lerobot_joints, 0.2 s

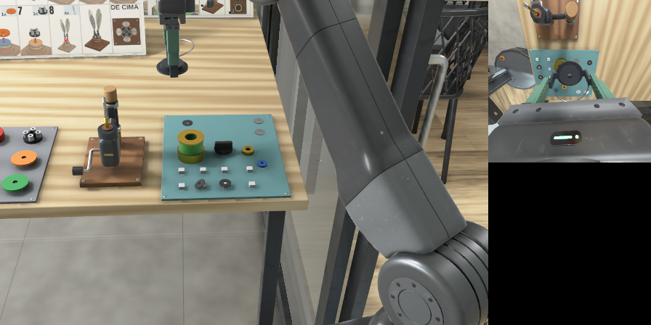R joints -22 54 37 0 88 -62, 716 198 234, 0 0 -100, 99 -10 0, 79. Torso joints 502. Base. Camera -300 379 734, 76 -25 -60, -29 -96 4
{"j1.pos": -22.3, "j2.pos": 54.3, "j3.pos": 37.2, "j4.pos": -0.1, "j5.pos": 88.1, "j6.pos": -61.8, "grip.pos": 72, "t1.pos": 502.4, "forward.pos": 0.0, "left.pos": 0.0, "turn_left.pos": 0.0}

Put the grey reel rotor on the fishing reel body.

{"j1.pos": -25.1, "j2.pos": 53.6, "j3.pos": 35.0, "j4.pos": -0.1, "j5.pos": 91.1, "j6.pos": -78.0, "grip.pos": 70, "t1.pos": 502.4, "forward.pos": 0.0, "left.pos": 0.0, "turn_left.pos": 0.0}
